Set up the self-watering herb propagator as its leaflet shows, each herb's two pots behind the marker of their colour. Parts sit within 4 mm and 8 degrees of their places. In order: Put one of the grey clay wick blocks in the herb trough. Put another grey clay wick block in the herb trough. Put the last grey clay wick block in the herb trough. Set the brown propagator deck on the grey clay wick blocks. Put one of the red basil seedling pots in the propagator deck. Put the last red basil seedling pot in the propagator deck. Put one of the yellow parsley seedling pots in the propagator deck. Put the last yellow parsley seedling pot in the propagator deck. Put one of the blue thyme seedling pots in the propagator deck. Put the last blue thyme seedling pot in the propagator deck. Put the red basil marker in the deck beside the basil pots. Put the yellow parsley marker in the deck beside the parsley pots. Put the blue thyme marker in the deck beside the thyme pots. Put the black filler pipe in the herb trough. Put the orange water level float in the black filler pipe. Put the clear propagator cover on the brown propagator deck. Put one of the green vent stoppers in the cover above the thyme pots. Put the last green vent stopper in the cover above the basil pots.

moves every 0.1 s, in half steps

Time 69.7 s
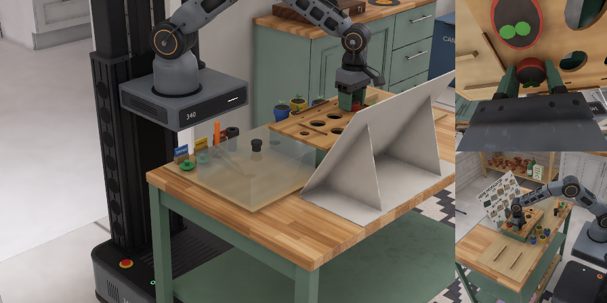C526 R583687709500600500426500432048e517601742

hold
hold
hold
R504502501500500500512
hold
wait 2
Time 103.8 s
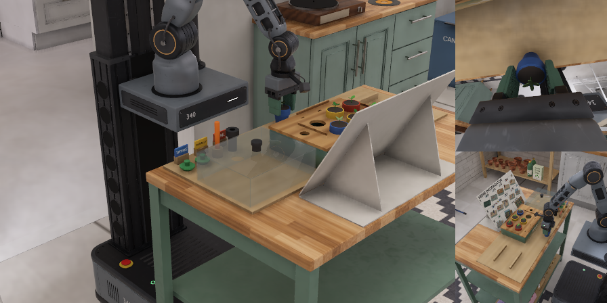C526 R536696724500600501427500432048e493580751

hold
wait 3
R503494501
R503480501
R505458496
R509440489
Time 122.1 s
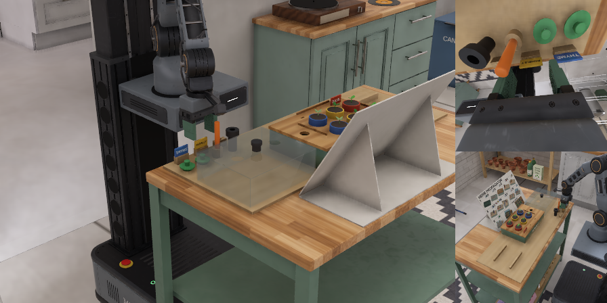C526 R478691673500600500427500432060e468579734

hold
hold
hold
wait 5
R505508503
R505518503
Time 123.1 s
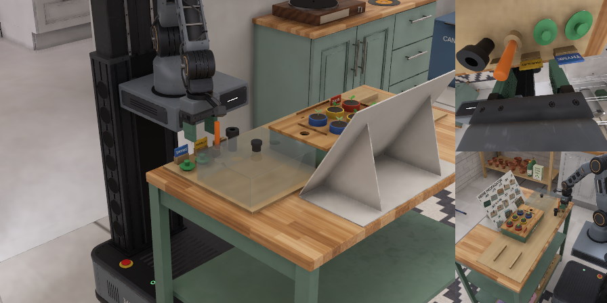C526 R478693673500600500427500432060e469579733

R504526501
R503528501500500500460
R503522501500500500460
R503516503500500500460
R503508501500500500460
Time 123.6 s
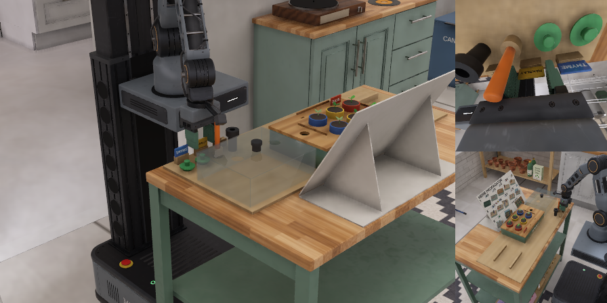C526 R478698673500600500427500432044e469582729

R503504501500500500460
R503502501500500500490
R503502503500500500490
R503502503500500500490
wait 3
R503492501
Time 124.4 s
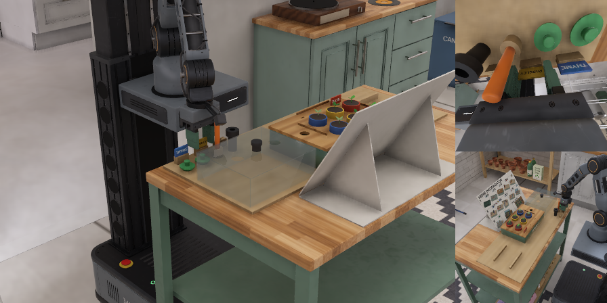C526 R478698673500600500427501432043e469582729

R503478501
R505456503
R508438506
R523430511
R539432516
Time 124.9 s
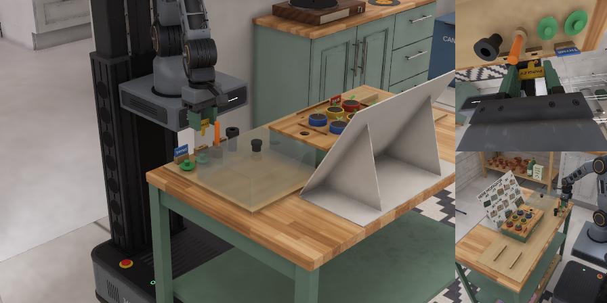C526 R481683675501600500427500432043e468577739

R563448525
R584468535
R597486539
R602498540500500500500
R603504542
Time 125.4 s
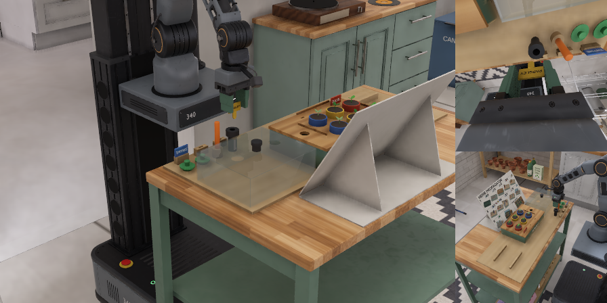C526 R500676682500600500427500432043e472575746

R603504543
R603502542
R603504542
R603504542
R603504542
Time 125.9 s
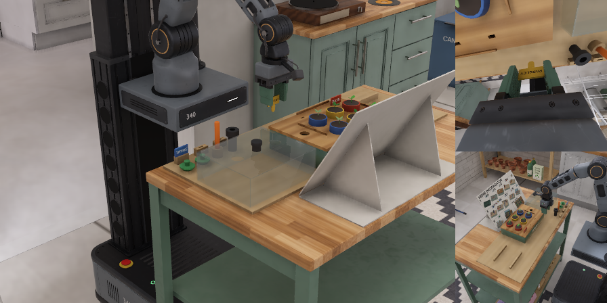C526 R530676694500600500427500432043e482578746

R602504540
R600506540
R596508540
R590508535
R575512528
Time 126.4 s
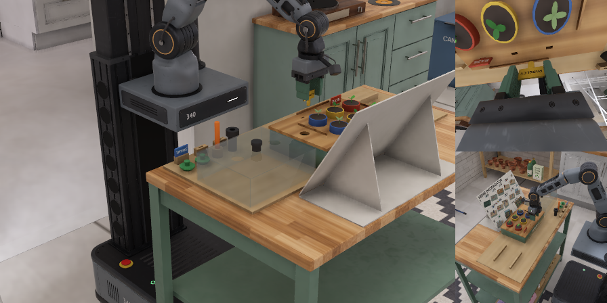C526 R552676704500600500427500432043e495583745

R558516521
R536518513
R519516506
R508510504
hold
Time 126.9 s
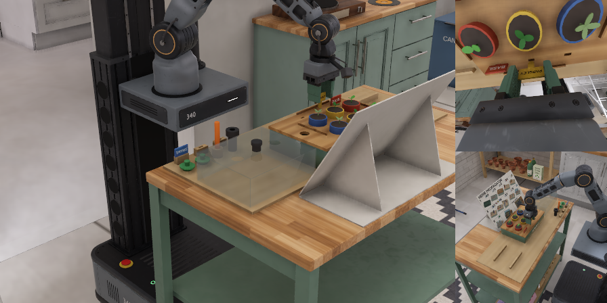C526 R561680707500600500427500432043e501587745

R503504501
hold
hold
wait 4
R503506501
R503508501
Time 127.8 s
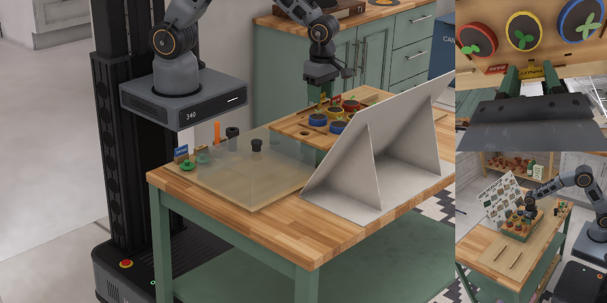C526 R561680707500600500427500432043e501587745

R503510501
R502510499
R502512499
R503512501
R503510501
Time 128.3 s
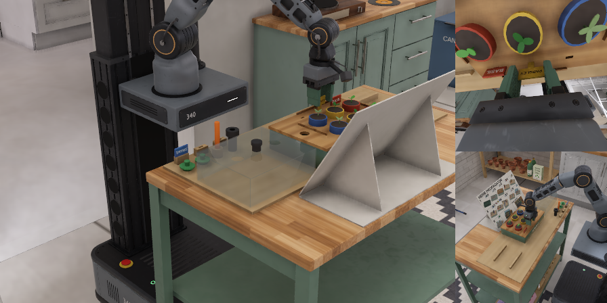C526 R561682707500600500427500432043e502587744

hold
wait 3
R504504501
R503514501
R503524501
R503522501
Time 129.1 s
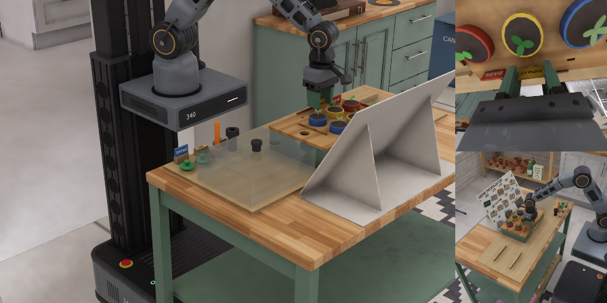C526 R561685707500600500427500432043e503588744

R503514501
R503508501
hold
hold
R503504501500500500511
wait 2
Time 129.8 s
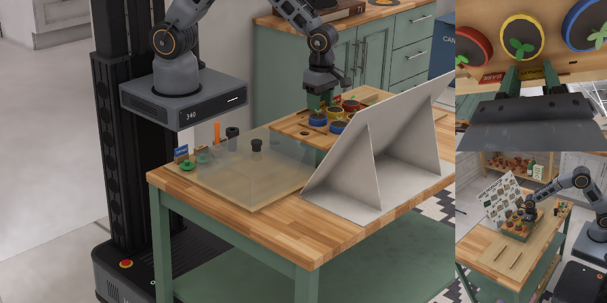C526 R561686707501600500427501432043e503589743

hold
hold
hold
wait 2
R503492501
R503480501
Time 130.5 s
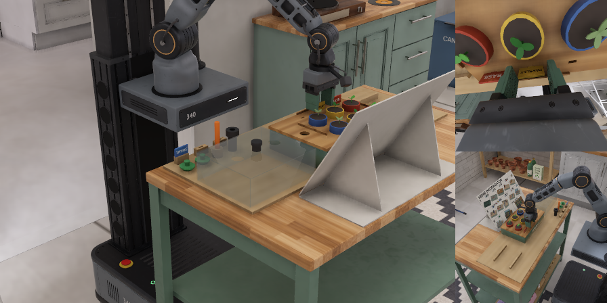C526 R561685707501600500427501432054e503589743

R503466501
R497458499
R482462491
R463472483500500500506
R439486470
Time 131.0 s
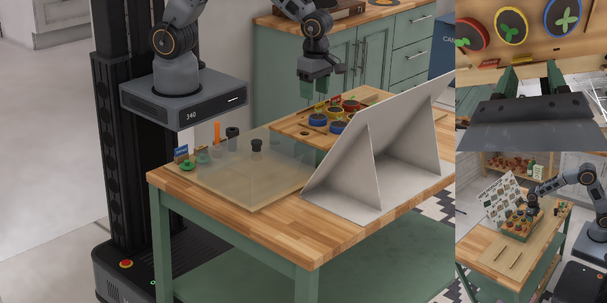C526 R556676705501600500427501432054e497584745

R422494461
R411500456
R408504457
R408506457499500503500
R407506455
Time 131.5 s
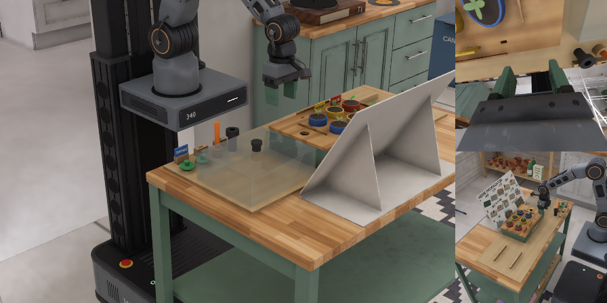C526 R530675692501600500427501432060e484579745

R407504455
R407504455
R407506455
R409506455
R407506455
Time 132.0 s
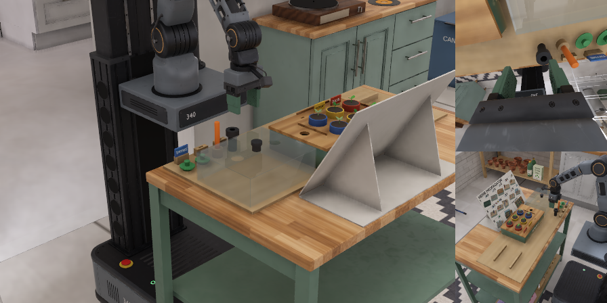C526 R504676680501600500427501432060e474576744

R407506455
R408504457
R407506455
R407508455
R411516456
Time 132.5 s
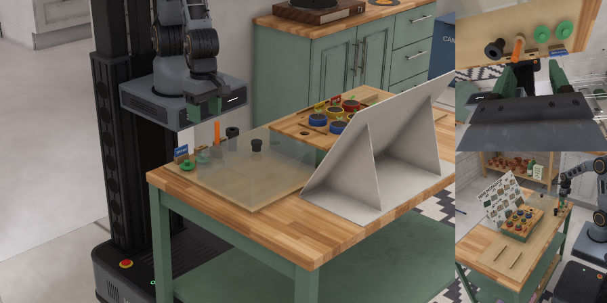C526 R478678668501600500427501432060e467577740

R422532461
R436546467
R459554480
R480552490
R494540496
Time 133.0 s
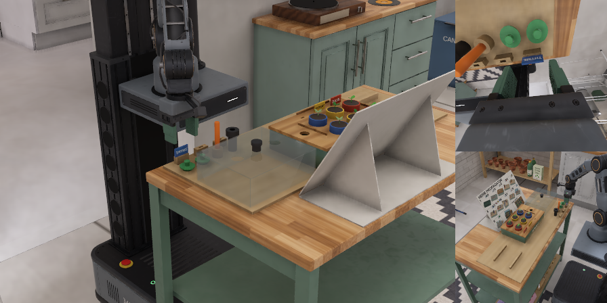C526 R466689662500600500427500432060e464581730

R499526498
R503514501
hold
hold
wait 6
R503510501
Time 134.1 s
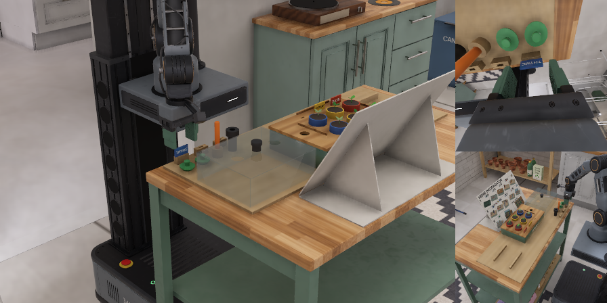C526 R465692662500600500427500432060e464582727

R503518501
R503526501
R503528501501500502460
R503522501501500502460
R503514501500500500460
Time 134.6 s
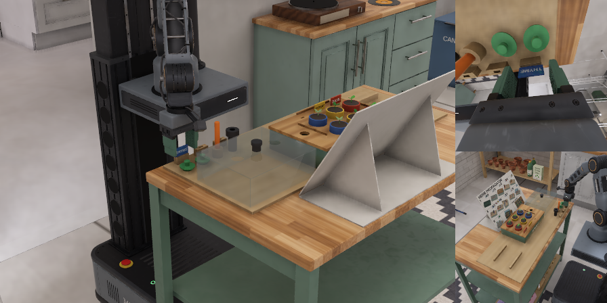C526 R465697662500600500427500432060e465584724

R503508503500500500460
R503504503500500500460
R503502501500500500490
R503502501500500500490
R503502501500500500490
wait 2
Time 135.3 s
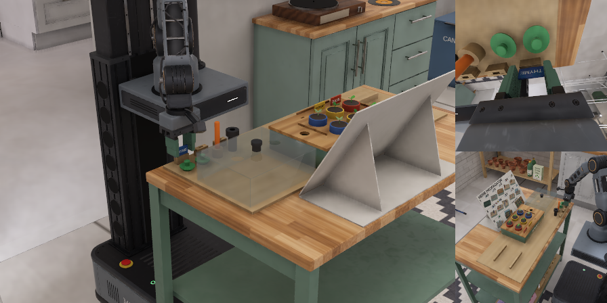C526 R465698662500600500427500432043e464585723

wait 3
R503492501
R504476501
R505452503
R508434504
R520422510
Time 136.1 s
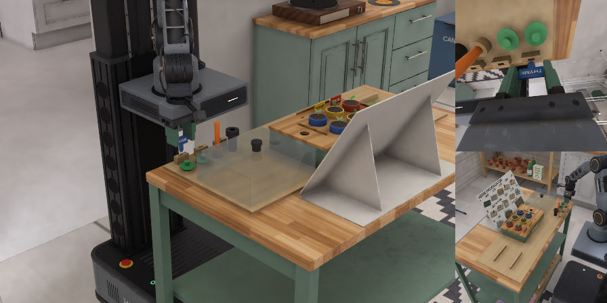C526 R466690662500600500427500432043e464581729

R535422516
R557432525
R574446532
R589466538
R600480540
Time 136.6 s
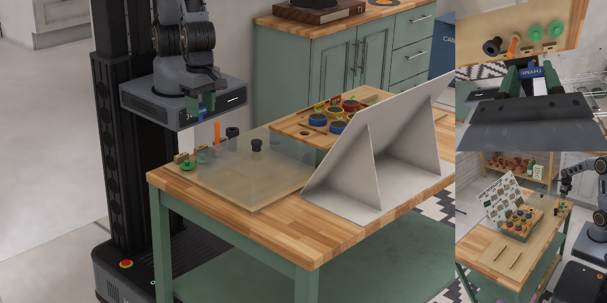C526 R481672668500600500427500432043e467576742

R604494541
R605504543
R605508543
R605510543
R605512543
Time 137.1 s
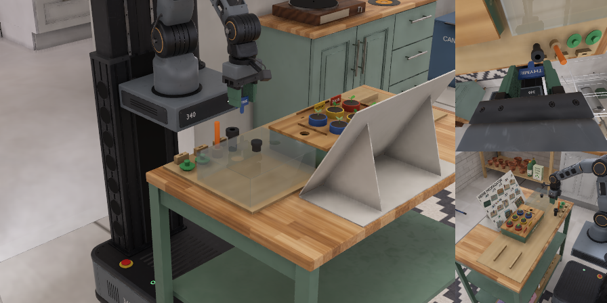C526 R508671679500600500427500432043e474576744

R604514541
R604516541
R603516542500502500500
R600518540
R592522537
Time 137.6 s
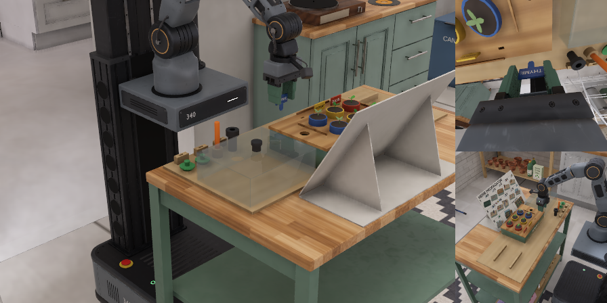C526 R535674689499600500427499432043e486580743

R575526530
R558526523
R536526513
R518522504
R507514502
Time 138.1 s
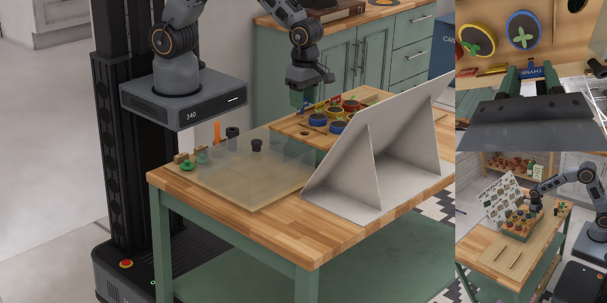C526 R547679694500600500427500432043e495584741

hold
hold
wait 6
R503506501
R503508501
R503510501
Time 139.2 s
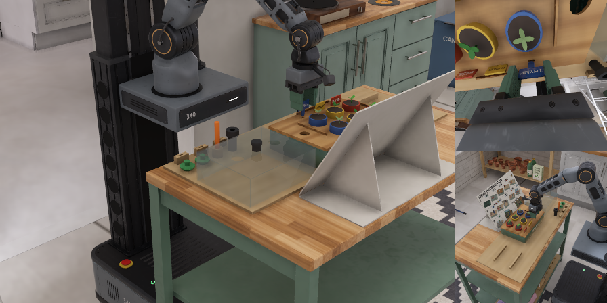C526 R548680694500600500427500432043e495585741

R503510501
R503512501
R503512501
hold
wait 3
R503506501
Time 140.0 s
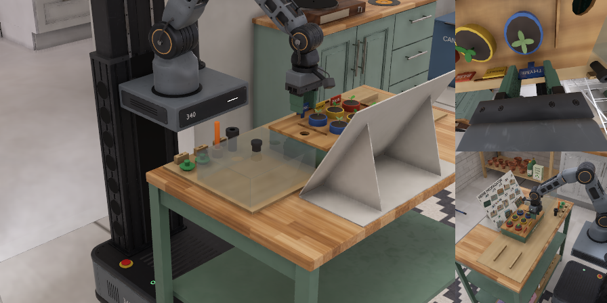C526 R547682694500600500427500432043e496585740

R503514501
R503524501
R502522499
R502516499
R503508501
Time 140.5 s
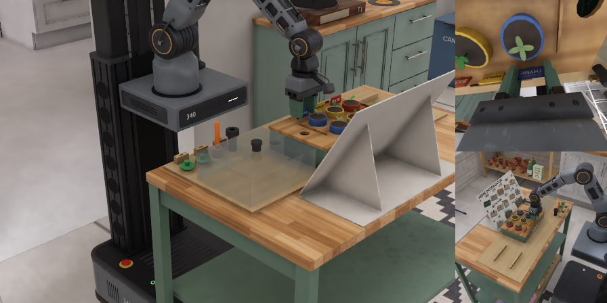C526 R547686694500600500427500432043e497586739

hold
hold
R503504501500500500511
hold
hold
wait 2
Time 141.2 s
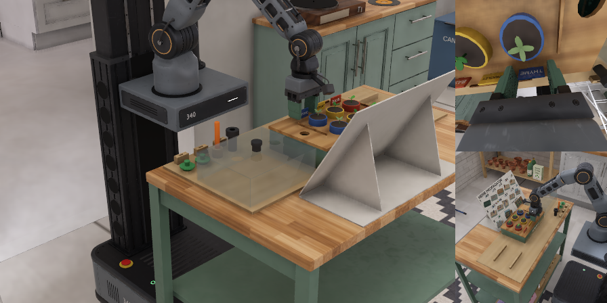C526 R547686694500600500427500432054e497587739

hold
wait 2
R503492501
R503480501
R501464502
R496454499
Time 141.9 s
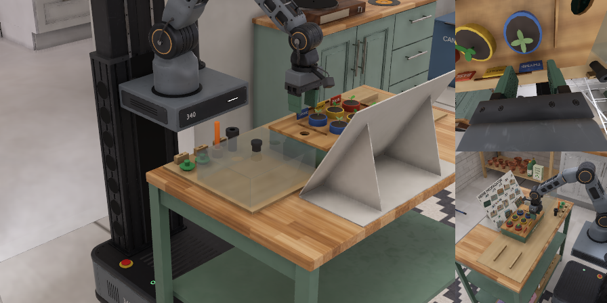C526 R547680694500600500427500432054e495585740

R479454494
R456462487501500502497
R430474479
R413482472
R404490471
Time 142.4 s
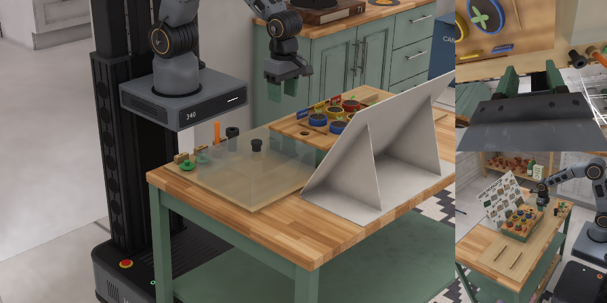C526 R533672690500600500427500432051e484579744

R401496470
R401504470
R404508471
R413516474
R429524477
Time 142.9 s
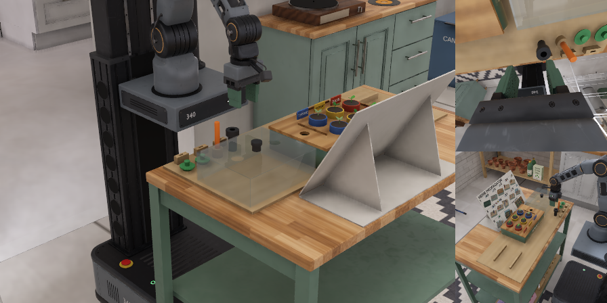C526 R507673682500600500427501432051e473576746

R453538484
R472548492
R491554497
R500554500
R503542501
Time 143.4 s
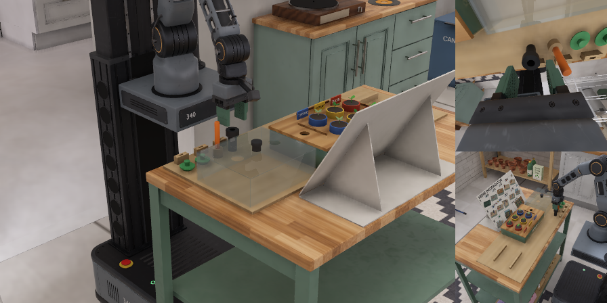C526 R499685679500600500427500432051e474578740

R503526501
R503512503
R503506503
hold
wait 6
R504510501500500500500
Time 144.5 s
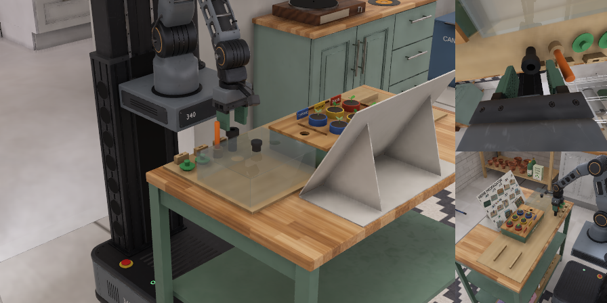C526 R499688679500600500427500432051e475579738

R504518501
R503522501
R503518503500500500460
R503514503500500500460
R503510501500500500460
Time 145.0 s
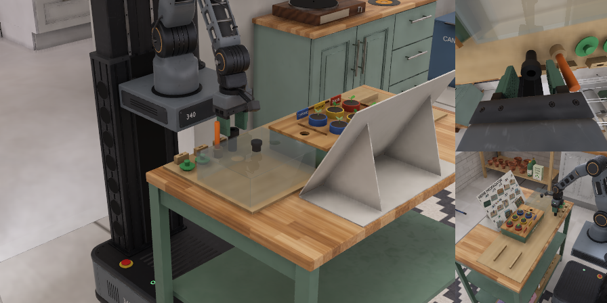C526 R499692679500600500427500432051e476580735

R503506501
R503502503500500500460
R503502503500500500464
hold
hold
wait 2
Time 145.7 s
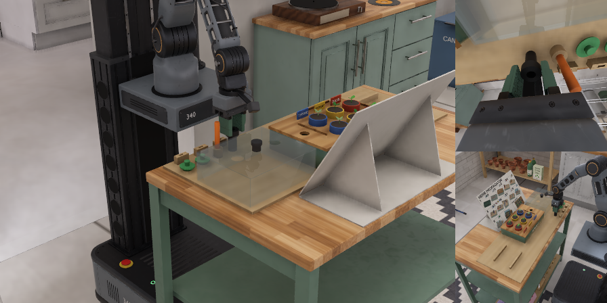C526 R499692679500600500427500432035e477580735

R503490501
R503476501
R505450503
R511432501
R528424497
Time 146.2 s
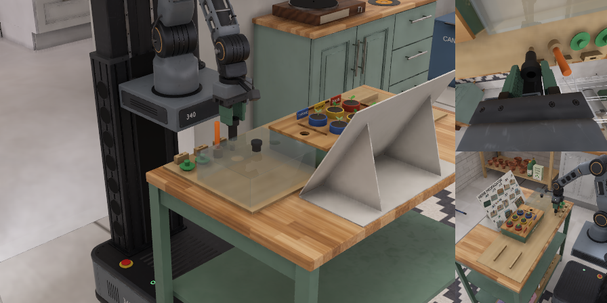C526 R499684679501600500427500432035e474577741

R550430492
R577448485
R595468481
R608490476
R612504475
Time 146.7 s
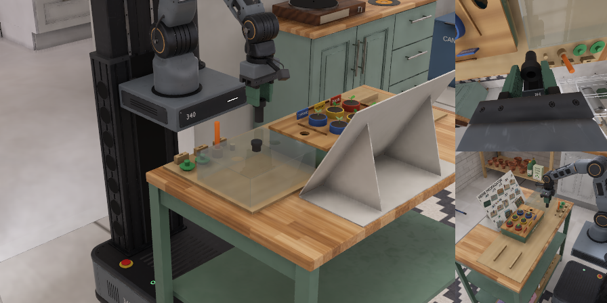C526 R520669674500600500427500432035e480579739

R608512476500500500500
R601514479
R587516481
R566516484
R543514490
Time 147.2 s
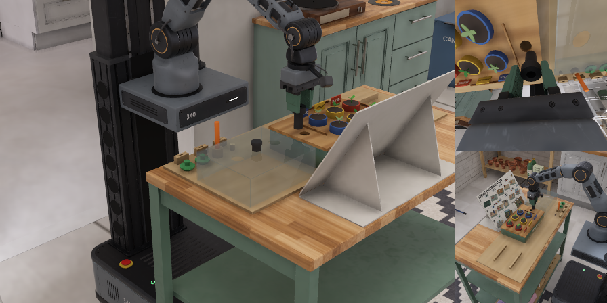C526 R543672669500600501427500432035e495590730

R524514496
R511510501
hold
hold
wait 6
R502506499
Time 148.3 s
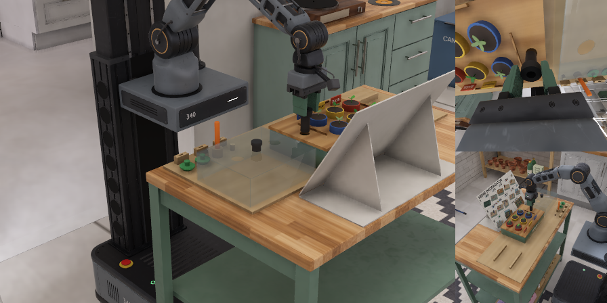C526 R546674668500600500427500432035e497592729

R501510497
R501512497
R502510499
R503512501
R503512503
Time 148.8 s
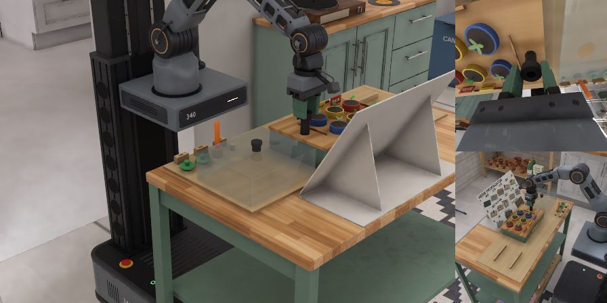C526 R546675667500600500427500432035e497592728

hold
R503510501
hold
hold
hold
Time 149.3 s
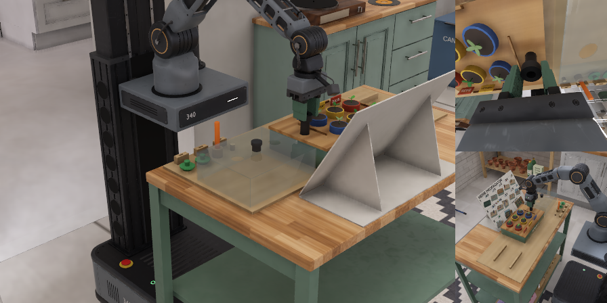C526 R546677667500600500427500432035e497593728

R503504501
R503512501
R503520501
R503530501
R501538502
